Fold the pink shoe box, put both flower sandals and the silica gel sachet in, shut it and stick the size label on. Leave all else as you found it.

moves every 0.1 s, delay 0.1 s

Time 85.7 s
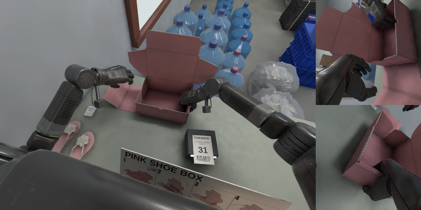C556 R537662348512599498407512533004t516537623i521555623m504557623r488559621l473564609e592593279 L459631364496590544409515461041t515481624i521425626m504425625r487425622l473423610e406617272 E517556

L489498501494489496500
L489498501494488496500
L490498500494488496500
L489498500494488496500
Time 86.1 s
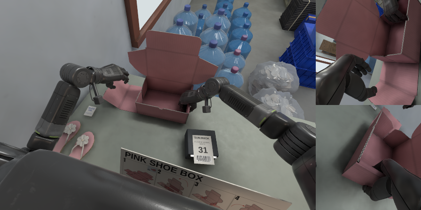C556 R537662348512599498407512533004t516537623i521555623m504557623r488559621l473564609e593593279 L455630363495593536417516447041t515481624i521425626m504425625r487425622l473423610e407618271 E517556

L487498501493486495500
L485498501491485494500
L484498501491484494500
L484499502492484495500
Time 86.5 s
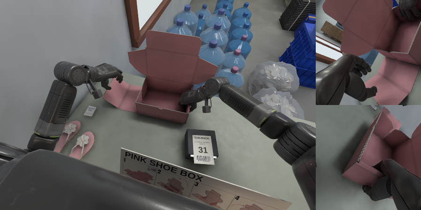C556 R537662348512599498407512533004t516537623i521555623m504557623r488559621l473564609e593593279 L449629363497597525431515430041t515481624i521425626m504425625r487425622l473423610e408619271 E517556

L484501502492485496500
L484501502492486496500
L486502503493487496500e506502503
Rt505528487i499486494 L487502504494488496500e507502504
